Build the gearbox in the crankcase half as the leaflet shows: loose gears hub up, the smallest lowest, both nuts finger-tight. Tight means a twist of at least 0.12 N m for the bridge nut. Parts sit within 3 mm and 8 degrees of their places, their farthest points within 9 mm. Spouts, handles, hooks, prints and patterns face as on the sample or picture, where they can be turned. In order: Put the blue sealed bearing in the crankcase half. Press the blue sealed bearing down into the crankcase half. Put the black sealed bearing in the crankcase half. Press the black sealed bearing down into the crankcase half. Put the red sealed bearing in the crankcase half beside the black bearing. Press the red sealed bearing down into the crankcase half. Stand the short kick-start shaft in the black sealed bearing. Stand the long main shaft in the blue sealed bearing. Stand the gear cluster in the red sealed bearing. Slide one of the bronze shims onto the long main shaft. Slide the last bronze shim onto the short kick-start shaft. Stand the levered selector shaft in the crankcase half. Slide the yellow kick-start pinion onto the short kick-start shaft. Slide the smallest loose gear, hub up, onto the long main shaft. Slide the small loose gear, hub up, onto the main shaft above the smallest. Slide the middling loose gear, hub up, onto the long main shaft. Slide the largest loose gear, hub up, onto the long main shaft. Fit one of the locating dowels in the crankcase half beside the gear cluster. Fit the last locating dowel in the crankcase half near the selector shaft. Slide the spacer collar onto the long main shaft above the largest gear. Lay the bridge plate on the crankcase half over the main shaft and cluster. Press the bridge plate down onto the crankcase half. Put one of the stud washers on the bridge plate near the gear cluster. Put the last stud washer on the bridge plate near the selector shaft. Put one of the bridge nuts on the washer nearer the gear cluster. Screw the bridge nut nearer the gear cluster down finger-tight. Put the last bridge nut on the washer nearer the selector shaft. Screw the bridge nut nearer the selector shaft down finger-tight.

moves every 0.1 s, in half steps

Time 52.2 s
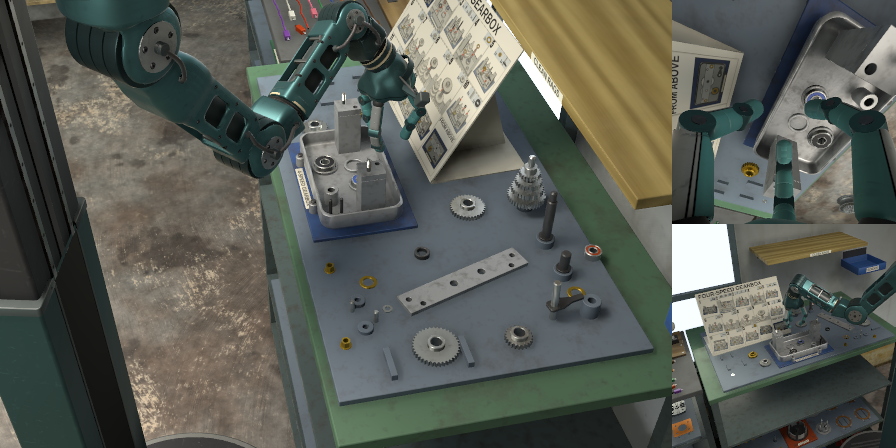C542 R523737580503600500401503486049t500467653i528516652m471517653e470702526

R590498454501506494500
R586500448502506496500
R580502437502506496500
R569512435500506497500
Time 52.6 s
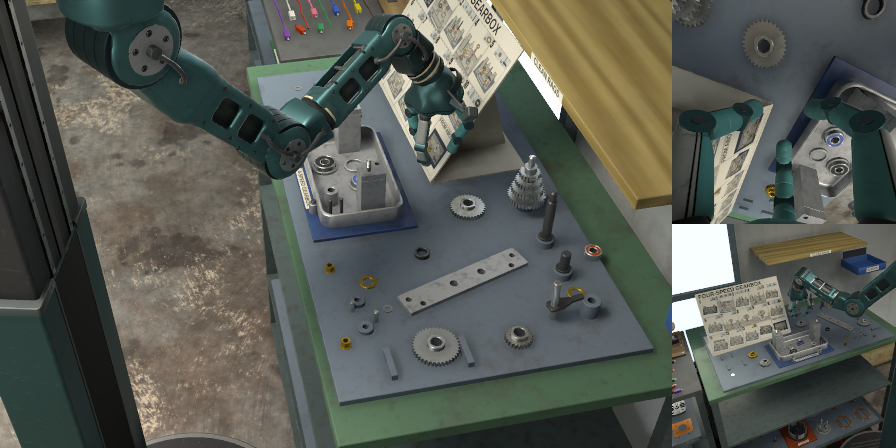C542 R543737570505600501401505491049t500467653i528516652m471517653e478700522

R549534448500506497500
R530548466
R514548482
R505536494499502498500
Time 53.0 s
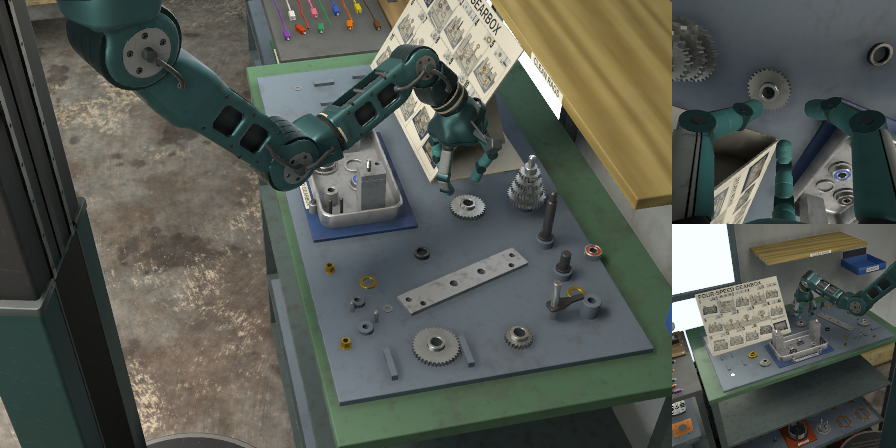C542 R553745559506600501400506494049t500467653i528516652m471517653e480701517

R500518500
hold
hold
hold
hold
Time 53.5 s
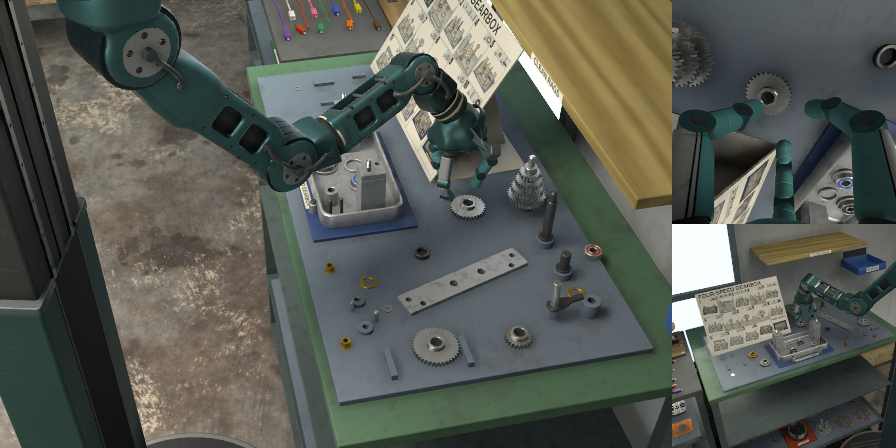C542 R553748559507600500400507495049t500467653i528516652m471517653e480701517

hold
Re499506498
hold
Re500514500
Re501520502
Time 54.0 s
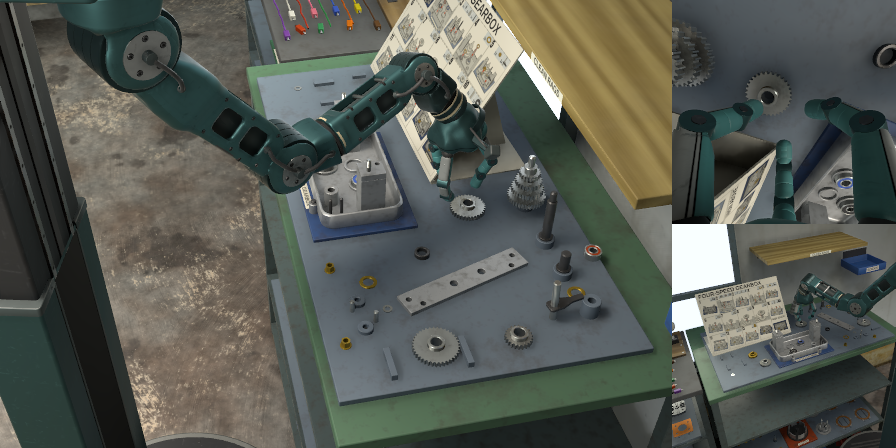C542 R553748559507600500400507495049t500467653i528516652m471517653e480702517

R500498500e501522502
Re504520502
Re504522502
Re505526504
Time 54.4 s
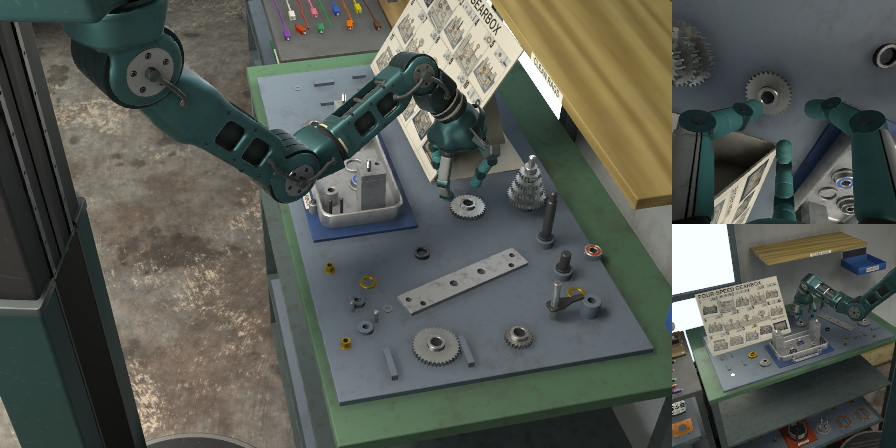C542 R553748559507600500400507495049t500467653i528516652m471517653e481707518

Re505528504
R502498499500500500500e506528505
Re506530505
Re507530507
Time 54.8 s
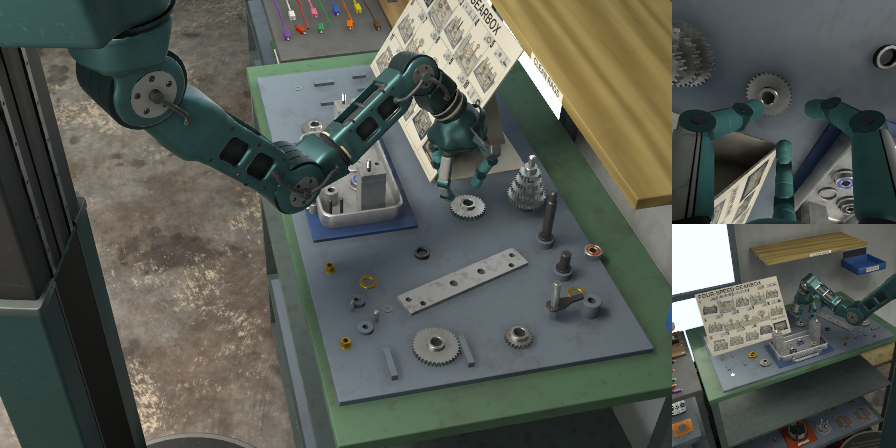C542 R553748559507600501400507495049t500467653i528516652m471517653e482714519

Re509530509
Re509530509
Re509530509
Re511528509
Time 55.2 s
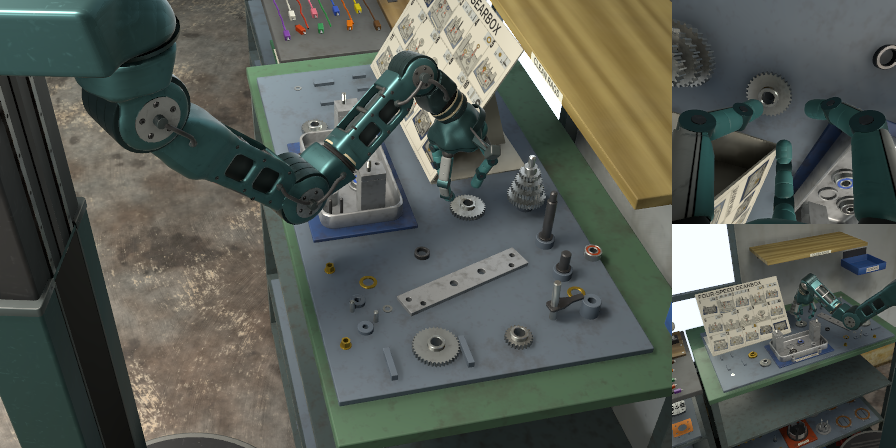C542 R553748559507600501400507495049t500467653i528516652m471517653e485720521

Re511528509
Re511528509
Re513526511
Re513526511
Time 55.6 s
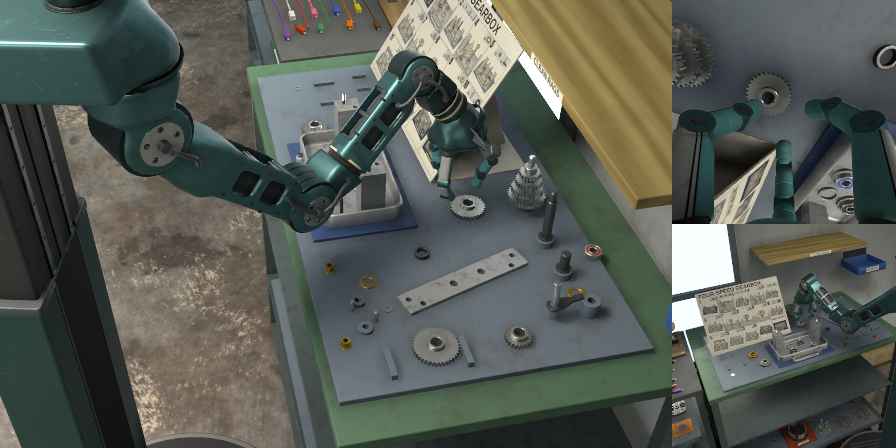C542 R553748559507600500400507495049t500467653i528516652m471517653e487727523

Re513526511
Re513524511
R500500500e513522511
Re513522511
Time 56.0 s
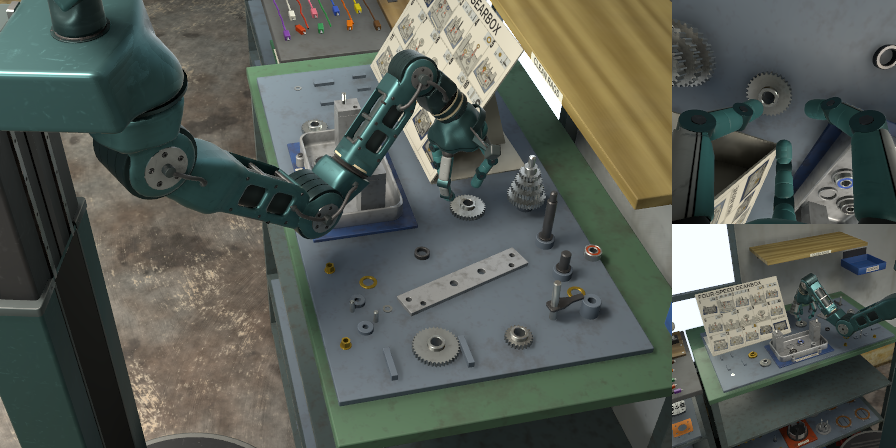C542 R553748559507600501400507495049t500467653i528516652m471517653e490732525

Re513522511
Re513522511
R500500500e513520511
Re511516509
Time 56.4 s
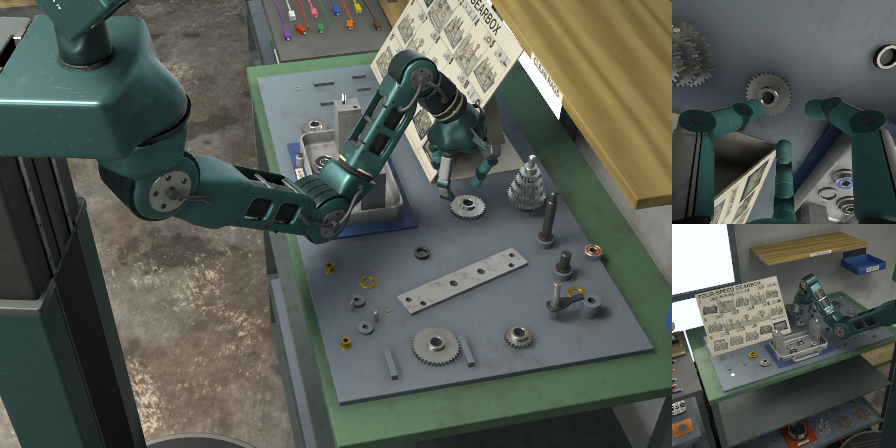C542 R553748559507600501400507495049t500467653i528516652m471517653e493737528

Re509512509
Re506512505
Re506510505
R500502500
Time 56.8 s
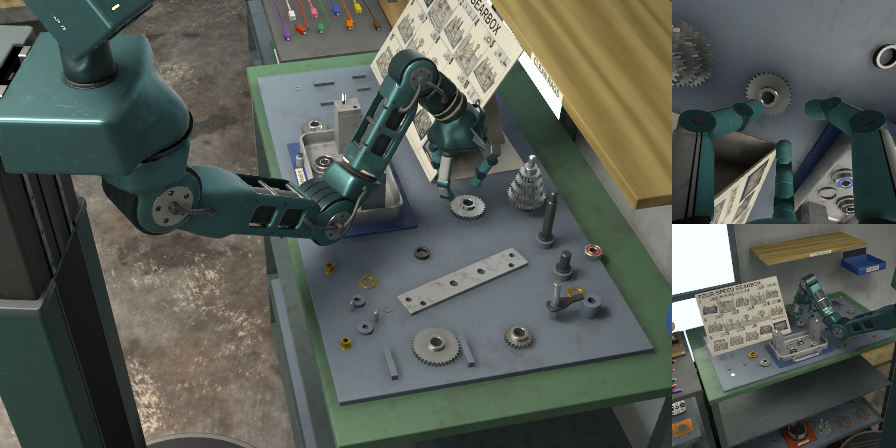C542 R553748559507600500400507495049t500467653i528516652m471517653e495739529

Re502508503
hold
hold
hold
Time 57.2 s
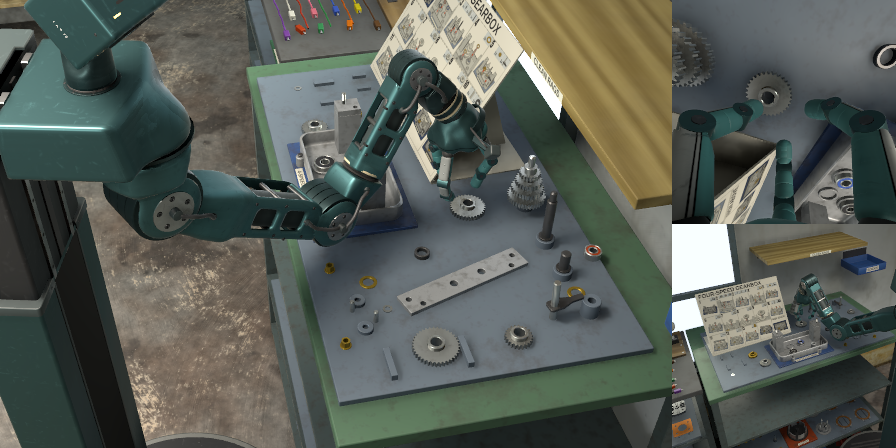C542 R553748559507600500400507495049t500467653i528516652m471517653e495740530

hold
R499480498506500488500
R496456495514500478500
R497436490517498475500
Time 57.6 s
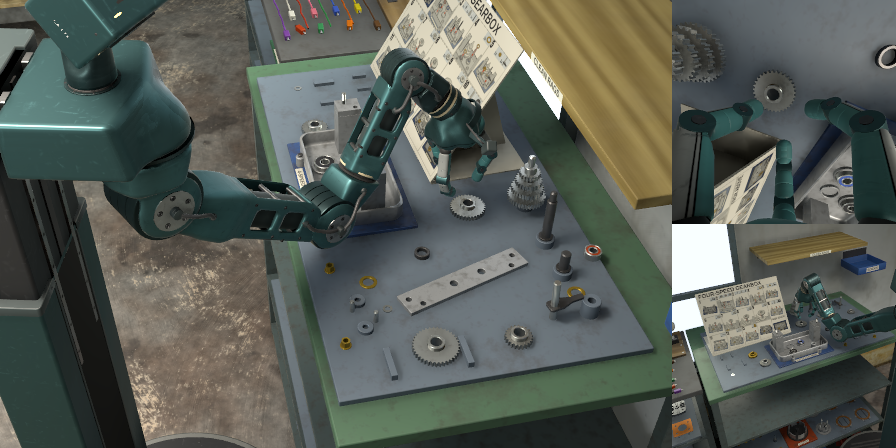C542 R553745559513599504401513495049t500467653i528516652m471517653e494741529

R499424481514498475500
R502422462512500476500
R503428443509500479500
R507450424505500479500
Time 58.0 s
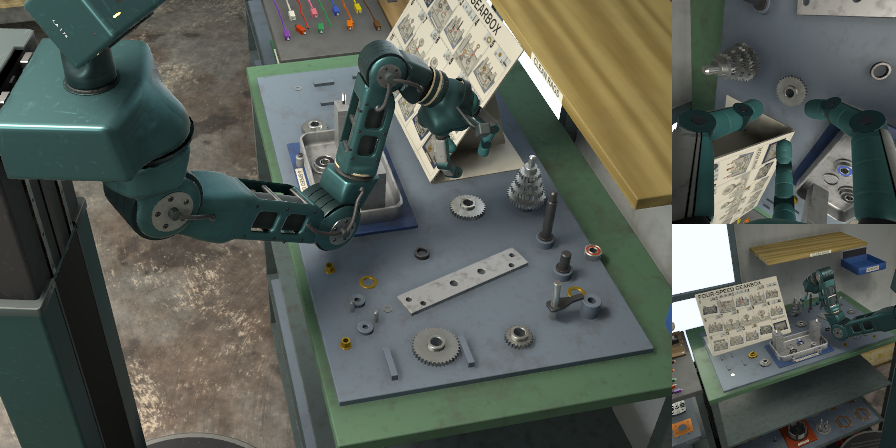C542 R554727551533593515406534497049t500467653i528516652m471517653e497740527

R513476412502500479500
R534494414500502483500
R555500426498502487500
R577502447496502491500
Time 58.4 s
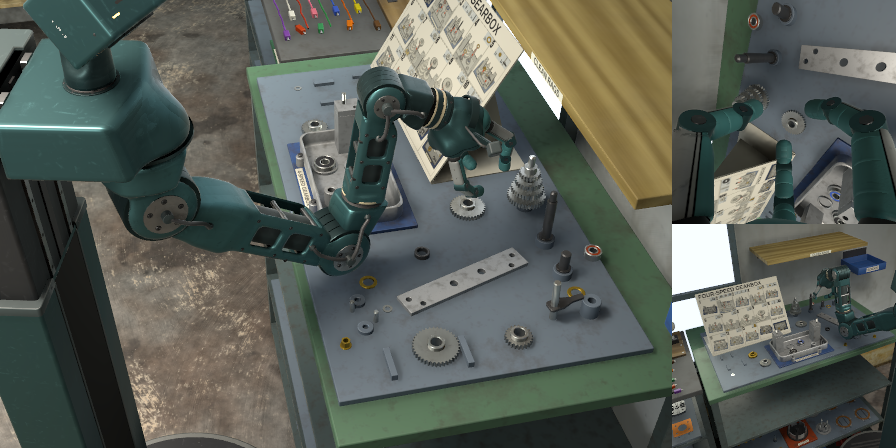C542 R561723533546588515412547498049t500467653i528516652m471517653e501744515

R591502469495502494500
R598500486496500495500
R599502497496500498500
R601508503497500502500
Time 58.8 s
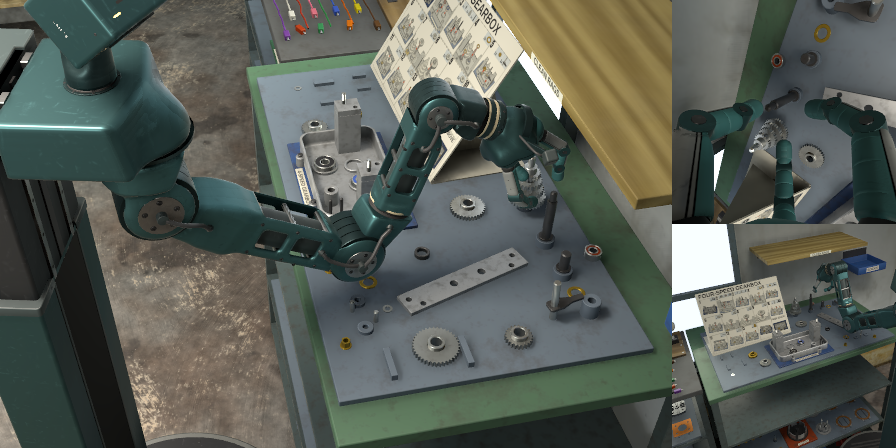C542 R582724528548587512413549497049t500467653i528516652m471517653e507739510

R598518506496500505500
R589538507494500509500
R579556507495500514500
R562574507495500516500
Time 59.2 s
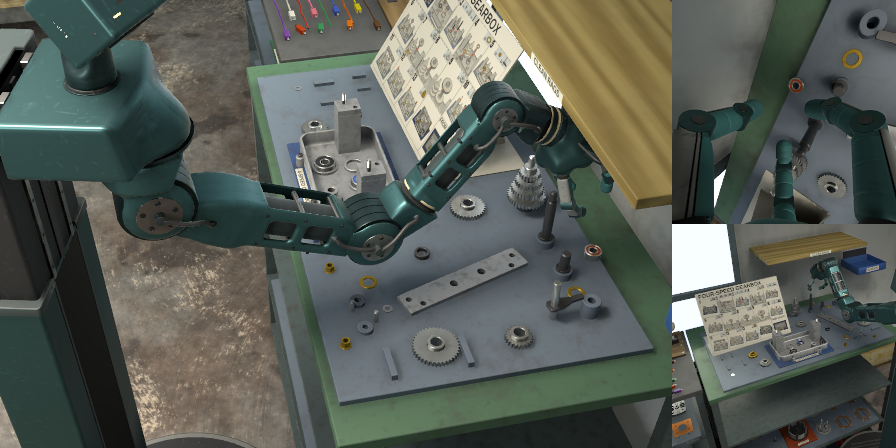C542 R602732529540591509409541495049t500467653i528516652m471517653e514729508

R545584504494500519500
R530582503494502522500
R518574504494502522500
R509558506494500522500
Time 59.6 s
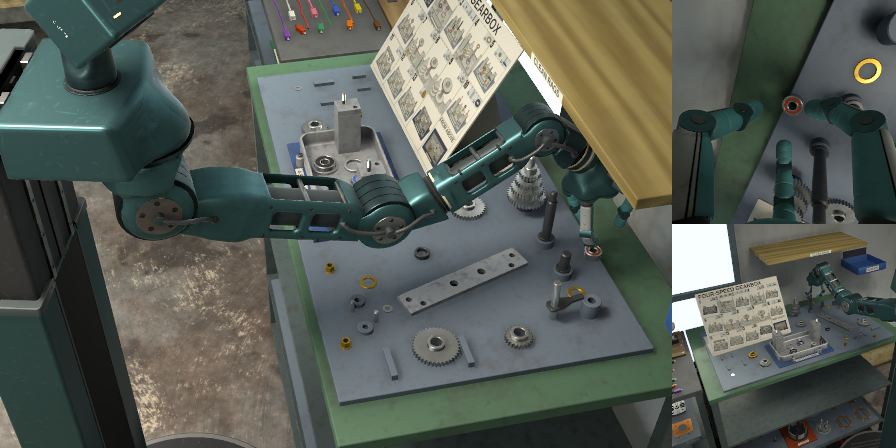C542 R608747529527596504404527494049t500467653i528516652m471517653e517720509

R504542505495500521500
R501522502497500512500
hold
hold
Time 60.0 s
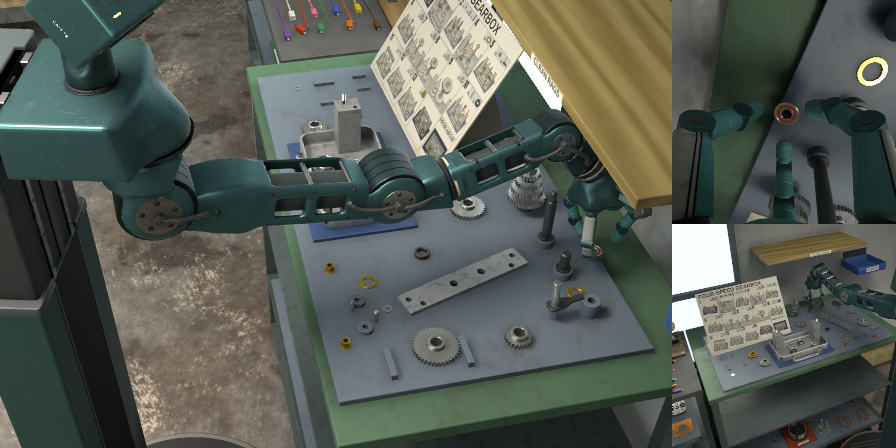C542 R609755530515599501401515493049t500467653i528516652m471517653e520710509

R498500501
hold
hold
R502512499t500504500i498499500m503498500
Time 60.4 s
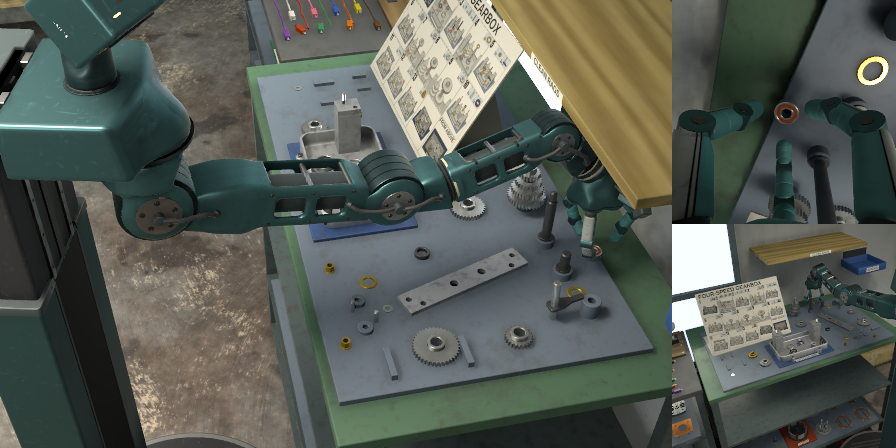C542 R609755530515599501401515493049t500467653i528516652m471517653e520710509

R502526499t500506499i496498500m505497499
R502528499
R502522499t500506500i496498500m505497500
R500514500i496498500m504498500
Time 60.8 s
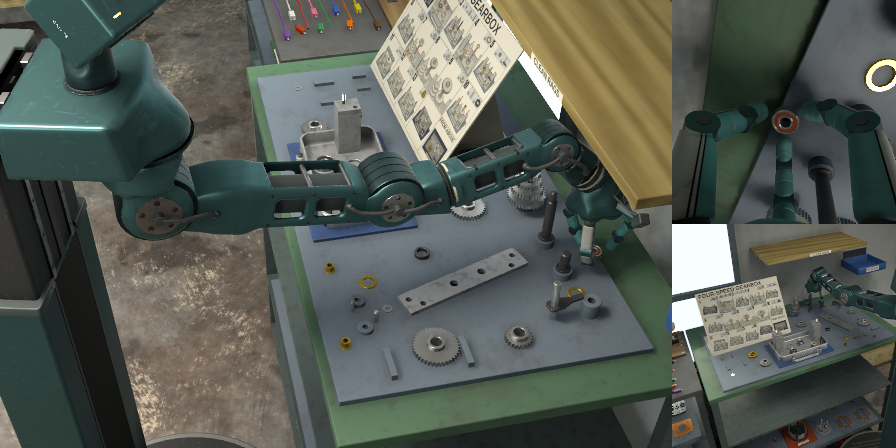C542 R609760530515599501401515493039t500473652i525514652m476514652e520711509

R500508500t500504500i496498500m504498500
Rt500505500i496498500m504498500
Rt500505500i496498500m504498500
Rt500505500i496498500m504498500
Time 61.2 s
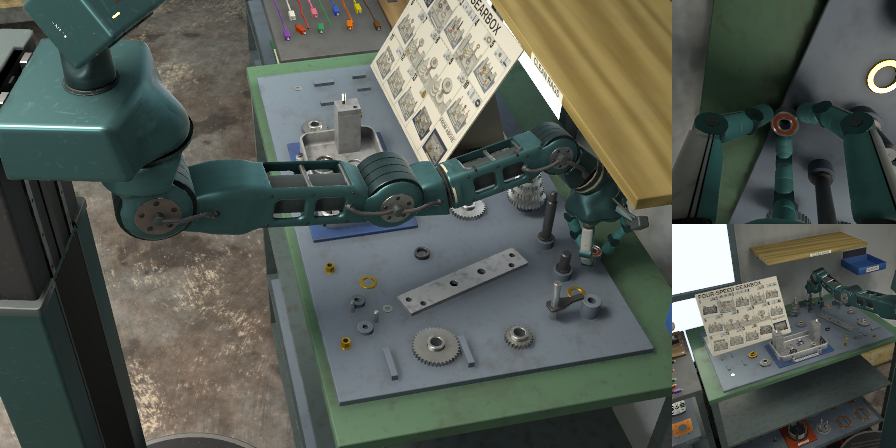C542 R609761530515599501401515493028t500479653i520512652m480511652e520711509

Rt500501500i496498500m500500501
Rt500506497i493496497m507496497
Rt500512494i486492492m515492492
Rt500517491i480489488m521488487
Rt500516492m520488488
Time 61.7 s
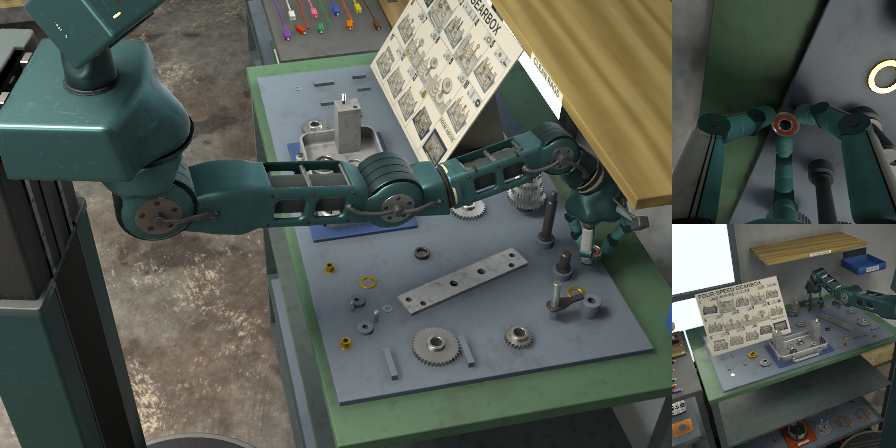C542 R609761530515599501401515493024t500481652i518511652m482510652e520711509

R500498500
R500480500503500493500t500515493m519489490
R497456500504500485500
R490434500506498478500
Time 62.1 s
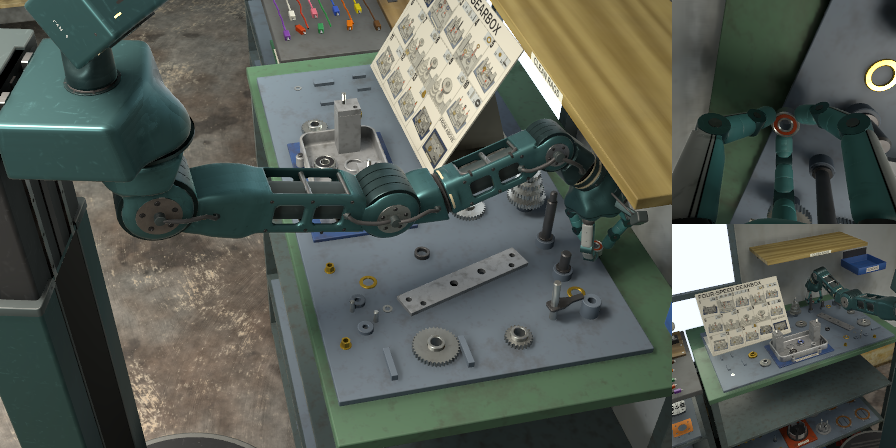C542 R609757530521598502402521494023t500482652i518511652m482510652e518718509

R482418503507498473500
R470412507506498474500
R460412509506496478500
R453426510505496484500
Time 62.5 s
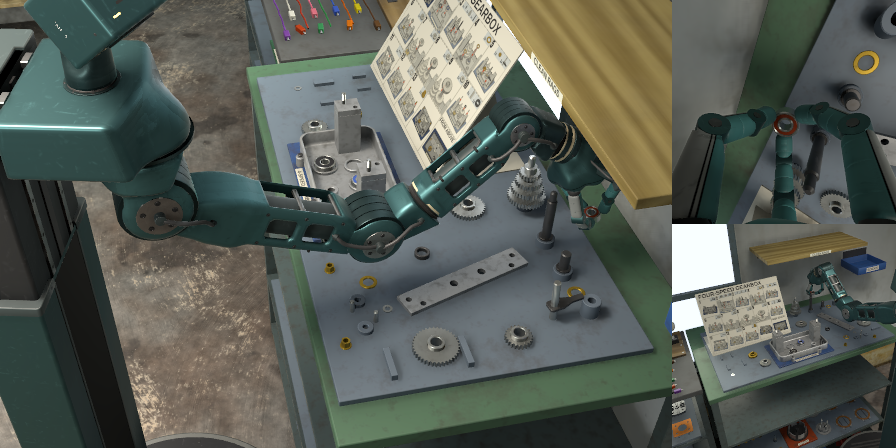C542 R605741531537593507408538493023t500482652i518511652m482510652e513730509

R447442511503496488500
R442458515503494490500
R436466517501494492500
R425474519503494493500
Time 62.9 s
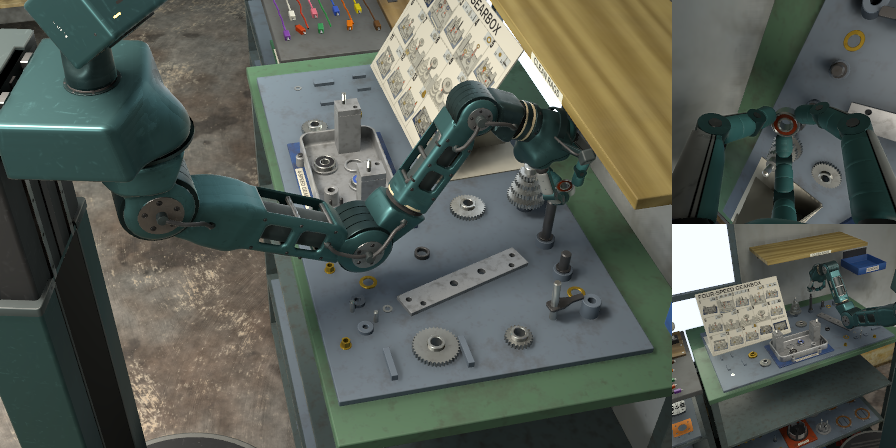C542 R593729534546588512412547491023t500482652i518511652m482510652e508736511

R413482523504494495500
R404490525503492498500
R399496528503492500500
R397498532502492506500
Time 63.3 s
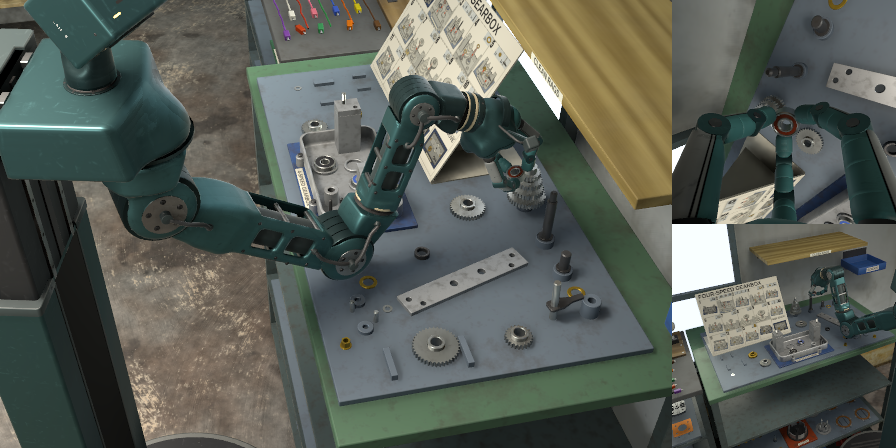C542 R573726539548586516415551488023t500482652i518511652m482510652e501744515

R399500538501492509500
R404498547499492513500
R409498556499494516500
R420498567498494518500
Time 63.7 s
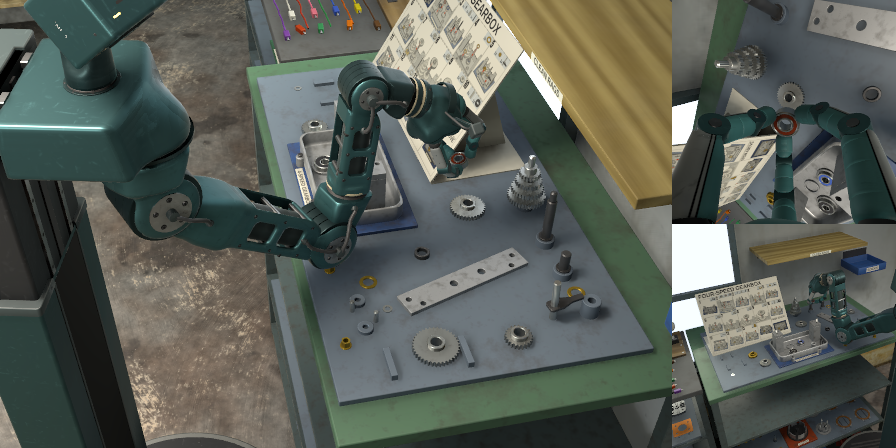C542 R548726549540589520412544483023t500482652i518511652m482510652e494745524

R434502580495492521500
R450514588489494523500
R463532586488496524500
R476552566485496523500
